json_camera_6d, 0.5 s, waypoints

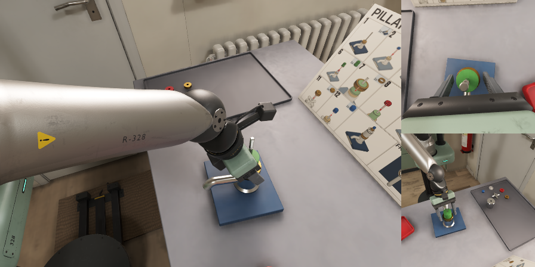R 106 70 500, 48 43 77, 38 69 -62, 69. Base. Camera 530, -9 -64 -76
{"arm": {"position": [0.106, 0.070, 0.500], "rotation": [0.791, -0.587, -0.173, 0.376, 0.688, -0.620], "gripper": 0.069}, "base": [0.000, 0.000, 0.000]}

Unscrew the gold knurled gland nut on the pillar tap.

{"arm": {"position": [0.107, 0.069, 0.499], "rotation": [0.726, 0.038, -0.687, -0.523, 0.678, -0.516], "gripper": 0.069}, "base": [0.000, 0.000, 0.000]}
